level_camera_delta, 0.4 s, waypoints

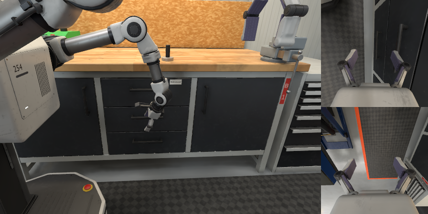R 183 27 355, 0 100 0, -7 0 100, 96. L -67 488 911, -40 84 38, -6 -44 90, 87. Camera 627, 1 40 92, 100 -2 0

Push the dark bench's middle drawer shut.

R501500500500500500500 L501482469498500501509
